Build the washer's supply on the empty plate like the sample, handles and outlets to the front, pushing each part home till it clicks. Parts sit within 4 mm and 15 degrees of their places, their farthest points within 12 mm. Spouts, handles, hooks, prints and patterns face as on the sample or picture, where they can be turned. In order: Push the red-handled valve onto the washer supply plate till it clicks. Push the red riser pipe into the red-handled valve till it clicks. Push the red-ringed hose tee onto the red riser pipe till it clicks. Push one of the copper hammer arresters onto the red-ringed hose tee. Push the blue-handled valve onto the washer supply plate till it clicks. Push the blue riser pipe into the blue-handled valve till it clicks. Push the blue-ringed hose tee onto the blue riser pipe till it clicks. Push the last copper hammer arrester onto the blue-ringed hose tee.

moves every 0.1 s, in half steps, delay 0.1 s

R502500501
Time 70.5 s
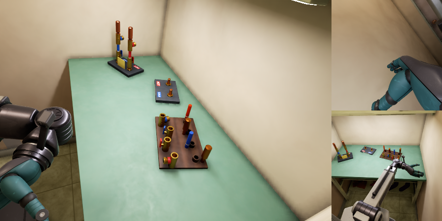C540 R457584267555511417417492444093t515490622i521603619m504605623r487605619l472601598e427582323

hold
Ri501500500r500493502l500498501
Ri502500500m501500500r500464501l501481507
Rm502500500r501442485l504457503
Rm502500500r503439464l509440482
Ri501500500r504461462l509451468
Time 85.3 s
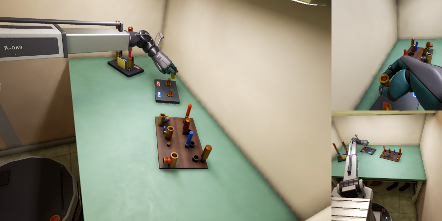C540 R533621479564570531542501409020t516527622i524561622m507563623r492529564l483531556e468586471

Rt501517495i499495499
hold
hold
R495502509499500502500
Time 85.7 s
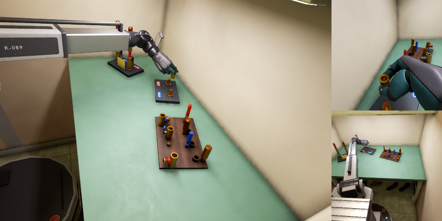C540 R533621479564570531542501409020t516527622i524562623m507563623r492529564l483531556e468586471

R490506520499500504500
R488510526
R489514524499500504500
R491518518
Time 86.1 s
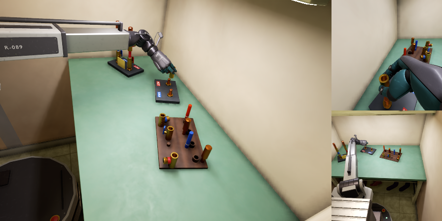C540 R531622483563571531542501409020t516527622i524561623m507563623r492529564l483531556e467587475

R495518511
R499514504
R501510498
R501512498
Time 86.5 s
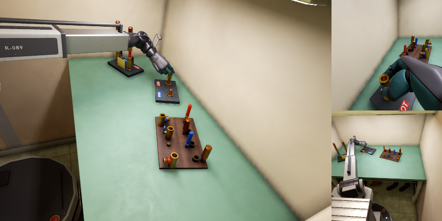C540 R530626486562572530542501409020t516527622i524561623m507563623r492529564l483531556e466590478

R501512498
R501508498
hold
hold
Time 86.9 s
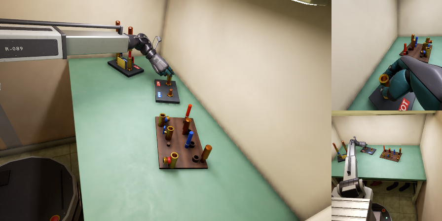C540 R529629486562572530542501409020t516527622i524561623m507563623r492529564l483531556e466592478

hold
R502506499t502526490i498490497m498484492l501500501
R503512497t503532486i498487496m498481490
R501512496t503533485
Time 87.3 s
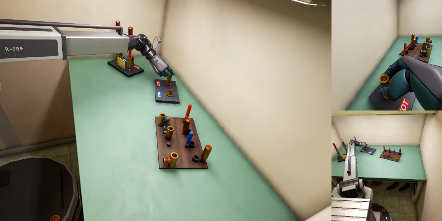C540 R530630486562572530542502409019t516527622i523560622m506562623r492529564l483531556e466593478

R501510498t504534485m500481491
R501508498
R501508498
R501510498
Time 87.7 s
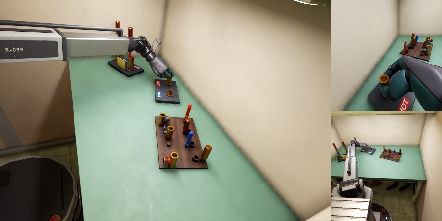C540 R530632486562572530542502409019t516527622i524559622m510562623r493529564l483531556e466595478

R502514499t503534485m495480490
R502520499
R502524499
R502528499i497485495m498483492
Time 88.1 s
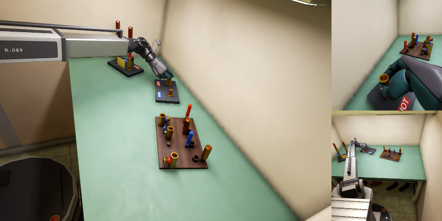C540 R529633485562572531543501410018t518528622i524560622m507562623r493529564l483531556e466596478

R502532499
hold
R504530499
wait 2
R504520499t499529488i497488497m497485494
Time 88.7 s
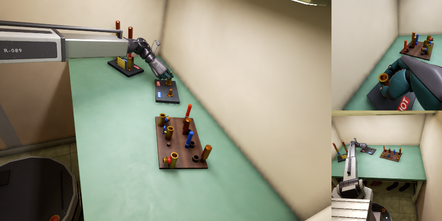C540 R529633485563571531543501410018t519528622i525560622m509562623r493529564l483531556e466597478

R504512499t499527489i497489497m497486494
R504504499t499525490i497490497m497487495
R504498499t499524491i498491497m497488495
R502496499t500523492
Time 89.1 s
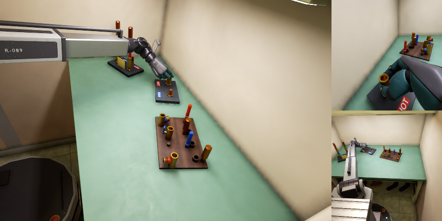C540 R529633485562572531543501410019t518527622i524560622m508562623r493529564l483531556e466596478

R502496499t501522492i499492498m499489496
R502496499
Rt503522493i498493498
hold
Rt503521493i499493498m499490496
Rt502516495i500495499m499492497
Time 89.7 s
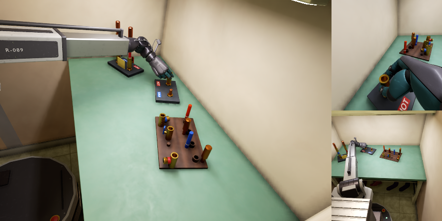C540 R530632485562572530542502409020t516526622i523561622m507562623r493529564l483531556e466595478

R501500498t501506499i500498500m500497499r500500499
R501502498t500499500i500501500m501500500r500501500l500501500
Rm500501500r499500500l499500500
R502504501i500501500m500501500r500500499l500499500
R502502501t500500499i500501500m500501500r500499500l500499500
Rt500497500i500503500m500503500l501500500
R502500499t500494499i500512500m500509499r500500503l501500504
Rt499493500i500513500m499512499l500500508
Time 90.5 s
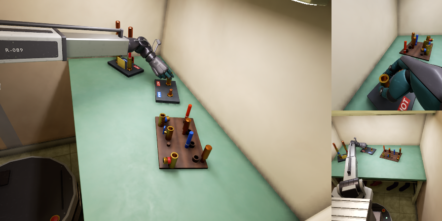C540 R530633486562572530542502409025t516524622i523563623m507565623r493529564l483531556e466595478

Rt499493500i500512500m499511500r499502509l500500506
R501500498t499496500i500506500r499501507l499501509
Rt500499500m500502500r499501504
R501496498t500505500i500497500m500498500r499501506l500502507
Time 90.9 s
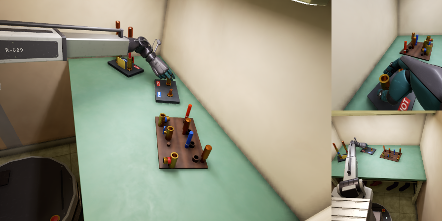C540 R530633486562572530542502409046t515516622i523577623m506577623r492530572l482531564e466595478

R501478498t500503500i500499500m500499500
R502460492t500507499i500496500m500497500r500501502l501501502
R509452467501498498500t500501500m500499500r500501500l500500501
R515456440501496496500l500500501
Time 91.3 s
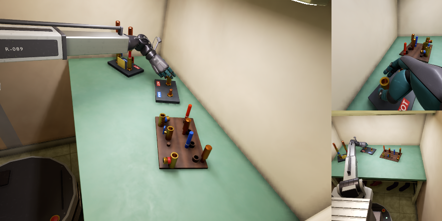C540 R530628485562572530542502409041t515520622i523575623m506576623r491531578l482532570e466591477

R519464420504494495500t500507499i500495499m500496499r500499498l501500500
R522470409504494495500t501515497i500492499m500492498r500499496l501499496
R523478405501496496500t499500500i501500500m500499500r500499500l500500501
R524482403501496496500t500496501i500503501m500501501r500500501
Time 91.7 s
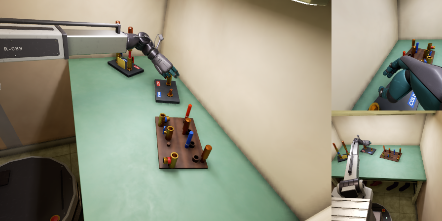C540 R533620471563570534546502411033t515524621i523571623m506573622r491531578l482532570e467585460

R524486403501496496500l500501502
R522490402501496496500i500502500l500501501
R522492402501494496500
R524496403501494496500t500499500
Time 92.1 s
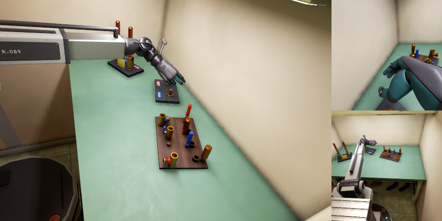C540 R538616447564568537549501413034t515523622i524572623m506573623r491531578l482532570e469583440

R524500403501496496500
R521506404501496496500
R519516412501496496500
R518524422501496496500
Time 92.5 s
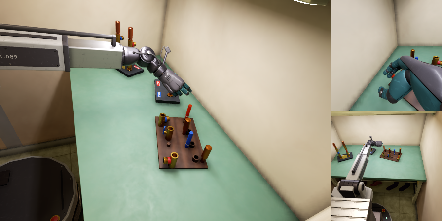C540 R543616426564566540553501415035t515523622i524573623m506573623r491531578l481532570e472584419

R514530446
R509532469501498498500
R504522485
hold
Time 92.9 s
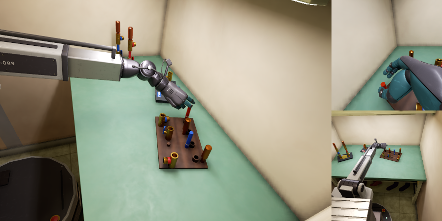C540 R546622414564564543555500417035t515523622i524573623m506573623r491531578l481532570e473590407

hold
hold
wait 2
R501502502
hold
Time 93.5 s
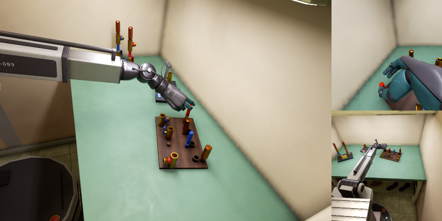C540 R546623413564564543555500417035t515523622i524573623m506573623r491531578l481532570e473591407

hold
R500500500
hold
R502502501
R511514505
R520528510
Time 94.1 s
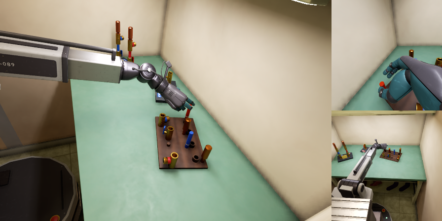C540 R546623414564564543555500417035t515523622i524573623m506573623r491531578l481532570e473591407

R521538508
R513538504
R506534502
R502526501
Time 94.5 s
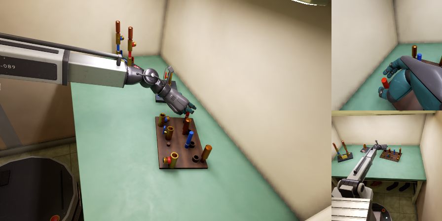C540 R550631415564564543555500417035t515523622i524573623m506573623r491531578l481532570e477597409

R502514501
hold
hold
hold
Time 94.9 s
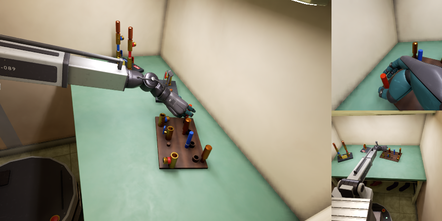C540 R550634416564564543555500417035t515523622i524573623m506573623r491531578l481532570e477601409

Rt500503500i500497500m500496500
Rt500505500i500495500m500495500
Ri500495500m500495500
Rt500504500i500495500m500494500
Rt500504500i500495500m500495500
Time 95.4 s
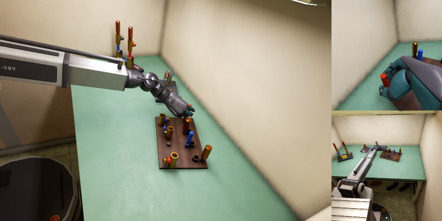C540 R550634416564564543555500417026t515527622i524568623m506567623r491531578l481532570e477601409

Rt500504500i500495500m500494500
Rt500504500i500494499m500494500
Rt500504500i500495499m500494500
Rt500504500i500496499m500494500
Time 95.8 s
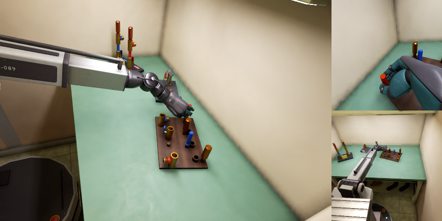C540 R550634416564564543555500417015t515531622i524561623m506560623r491531578l481532570e477601409

Rt499499500i500499500m500499500
Rm500500499
hold
Ri500497499
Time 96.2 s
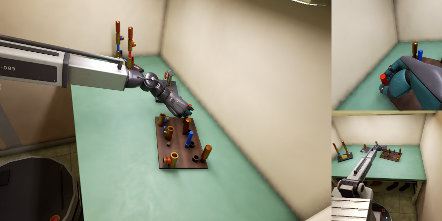C540 R550634416564564543555500417014t515530622i524559622m506559623r491531578l481532570e477601409

Ri500495499
Rt500501500i500496499
Rt500503499i500506501
Rt501510498i499504501m500496499r500500498l501500499
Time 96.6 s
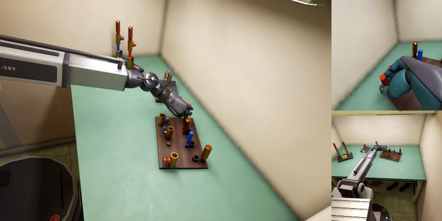C540 R550634416564564543555500417013t515530622i524556622m506559623r491531578l481532570e477601409

Rt501512497i499501500m500495498r500499496l502499496
Rt501509497
Rt500509497i499495499m499491497r500499496l502499496
Rt500510497m499490496r500499496l502499496
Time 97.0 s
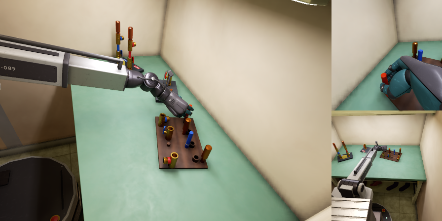C540 R550634416564564543555500417011t516534622i523560622m507559623r492530575l483531567e477601409

Rt500511497r500499496l501499496
Rt500512496r500499496l501499496
R500488500t500513495r500499496l501499496
R500464500500498500500r500499496
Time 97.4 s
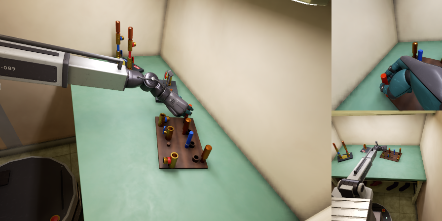C540 R550634416564564543555500417011t516533622i523559622m506558623r492529571l484530561e477601409

R497448518498492499500t500514495r500499496l500500498
R490444549498486499500r500499496
R484448577496482501500i500496499r500500496l500501499
R480454590496480501500t500515495m499491496l500501499
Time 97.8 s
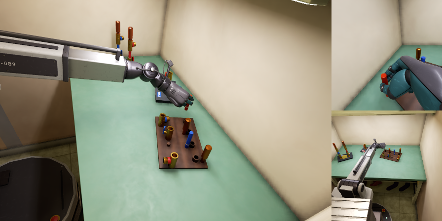C540 R548623423561564546561499421010t516533622i523559622m506558623r492528567l483530558e476592411

R481462596498480499500t500517494i499495499m499490495r500500497
R479466600498480499500r500500497
R478468600496480499500t500516494
R478470600496480499500
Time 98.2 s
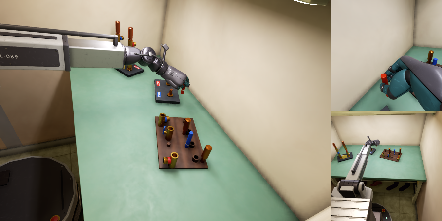C540 R543614445553566553573496431010t515533622i523558622m506558623r492528565l483531557e473584424

R478474598499480498500
R479474600499480498500
R478478598498480499500
R479482594498480499500
